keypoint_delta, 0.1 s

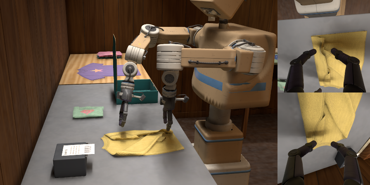R -71 550 1233, -15 92 -37, 20 -34 -92, 39, tips 0 -28 146, 0 28 146. L 128 566 1258, -2 99 14, 13 14 -98, 40, tips 0 28 146, 0 -28 146. Base. Camera 628, 0 32 95, 100 0 0

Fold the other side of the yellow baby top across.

R503483513505501508502509515t500500500i500500500 L497483492497500503498502494t500500500i500500500 B500500500
